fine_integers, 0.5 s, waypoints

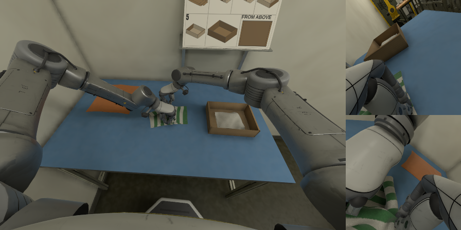R 687 94 848, 0 2 -100, -1 100 2, 0, tips 16 37 134, 21 50 134, 5 48 134, -11 52 131. L 573 65 816, 1 -6 -100, -15 99 -6, 0, tips 16 -35 133, 20 -42 131, 7 -48 68, -11 -46 61. Base. Head 5 50. Camera 133 7 1413, 64 6 -77, 9 -100 0
68656,9396,84760,151,-31406,-272,0,1632,3676,13369,2124,4999,13404,545,4757,13401,-1114,5165,13143,57298,6506,81642,-2315,31302,-893,0,1598,-3453,13342,2031,-4199,13072,675,-4786,6819,-1084,-4592,6071,0,0,0,864,8713

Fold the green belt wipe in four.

68660,9449,84745,155,-31404,-260,0,1832,5776,12570,2128,3925,12965,544,4401,13194,-1115,5237,13141,57125,8837,81338,-1845,31347,-915,0,2080,-7145,11644,2617,-1531,11135,675,-4800,6790,-1082,-4695,6022,-1,6,0,865,8707
